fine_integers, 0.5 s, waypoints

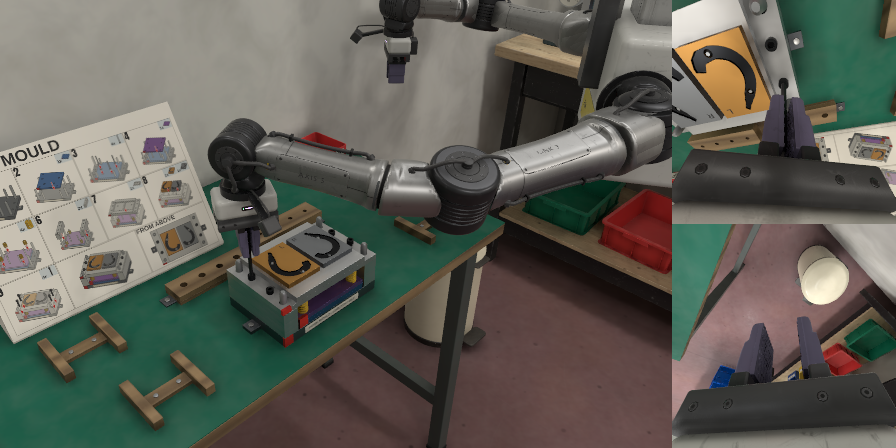R 523 -213 187, 0 1 -100, 27 -96 -1, 28. L 643 511 154, -1 1 -100, 84 53 -1, 6. Base. Camera 312 1279 754, 19 -80 -56, -97 -24 1
52257,-21275,18671,-31052,-4353,-29,2781,64312,51101,15386,-15075,-27380,-10,565,0,0,0

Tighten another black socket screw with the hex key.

52258,-21250,18668,-31050,-4352,-25,2781,64524,51136,15368,-27680,-14560,-177,0,-6,-3,4
